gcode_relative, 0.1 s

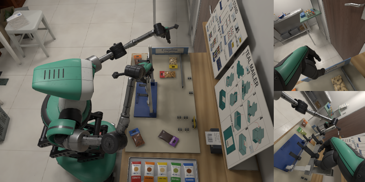R 511 60 1123, 27 3 -96, 3 100 4, 15, tips 15 26 124, 15 68 125, 7 44 74, -10 40 66, -21 39 59. L 652 525 957, 30 1 -95, 0 -100 -1, 15, tips 15 -25 124, 15 -68 125, 6 -43 75, -10 -41 66, -21 -39 60. Base. Camera 570 -688 2079, -9 57 -82, 100 5 -7

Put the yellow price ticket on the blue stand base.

T1 G91 G1 X-1.0 Y1.0 Z1.3 A0.0 B0.0 C0.0 S15.0
T2 G91 G1 X0.0 Y0.0 Z0.0 A0.0 B0.0 C0.0 S15.4
